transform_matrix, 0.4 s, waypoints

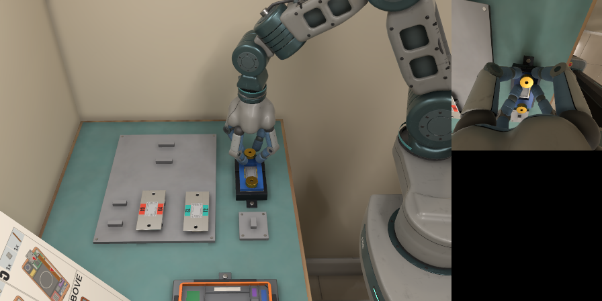R 375 -281 52, -1 0 -100, -81 59 1, 34, tips 0 -27 157, 26 0 157, 0 26 157, -26 0 158. Base. Camera 429 483 761, 0 -74 -68, -100 0 -1
matrix: -0.593 -0.805 -0.007 0.375 -0.805 0.593 0.000 -0.281 0.004 0.005 -1.000 0.052; gripper: 0.034; thumb: 0.000 -0.027 0.157; index: 0.026 0.000 0.157; middle: 0.000 0.026 0.157; ring: -0.026 0.000 0.158
base: 0.000 0.000 0.000

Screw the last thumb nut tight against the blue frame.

matrix: -0.696 -0.718 -0.005 0.375 -0.718 0.696 0.000 -0.281 0.003 0.003 -1.000 0.052; gripper: 0.023; thumb: 0.000 -0.021 0.158; index: 0.020 0.000 0.157; middle: 0.000 0.020 0.157; ring: -0.020 0.000 0.158
